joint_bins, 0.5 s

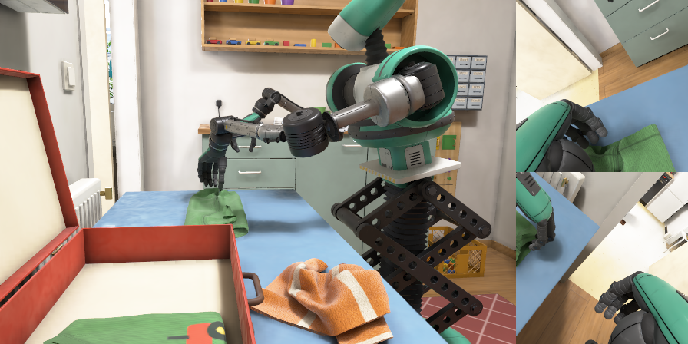R joints -5 60 28 134 56 -81 26, 442 -345 141, -1 0 -100, 100 1 -1, 34, tips 15 22 124, 21 71 125, 4 71 125, -13 71 122, -28 74 109. L joints 81 6 -76 71 71 -58 -12, 548 -153 46, -1 3 -100, -32 95 3, 47, tips 15 -16 124, 21 -78 125, 4 -78 125, -12 -77 122, -27 -80 109. Torso joints 160. Base. Camera 578 1138 304, -12 -98 -17, -99 13 1

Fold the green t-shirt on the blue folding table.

128 128 128 128 128 128 128 92 128 128 128 128 128 128 128 128 128 128 128 128 128 128 128 123 137 128 128 145 134 95 125 128 128 128 128 128 128 128 128 128 128 128 128 128 128 128 128 128 128 128
